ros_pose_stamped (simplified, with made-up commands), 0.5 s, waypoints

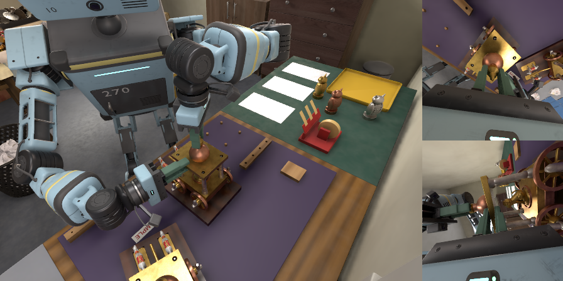R 519 112 933, -33 94 0, 0 0 -100, 11. L 503 157 1000, -1 0 -100, 87 -50 0, 23. Base. Camera 911 78 1399, -69 19 -70, 30 95 -3
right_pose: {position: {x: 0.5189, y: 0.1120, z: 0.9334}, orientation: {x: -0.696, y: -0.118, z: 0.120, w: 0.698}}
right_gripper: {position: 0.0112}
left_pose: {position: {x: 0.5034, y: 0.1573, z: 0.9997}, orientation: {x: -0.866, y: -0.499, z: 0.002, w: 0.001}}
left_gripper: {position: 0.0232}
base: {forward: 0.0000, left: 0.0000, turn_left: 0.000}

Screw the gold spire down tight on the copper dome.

right_pose: {position: {x: 0.5214, y: 0.1070, z: 0.9326}, orientation: {x: -0.698, y: -0.120, z: 0.121, w: 0.696}}
right_gripper: {position: 0.0302}
left_pose: {position: {x: 0.5029, y: 0.1572, z: 1.0092}, orientation: {x: -0.869, y: -0.496, z: 0.003, w: 0.000}}
left_gripper: {position: 0.0362}
base: {forward: 0.0001, left: -0.0002, turn_left: 0.000}
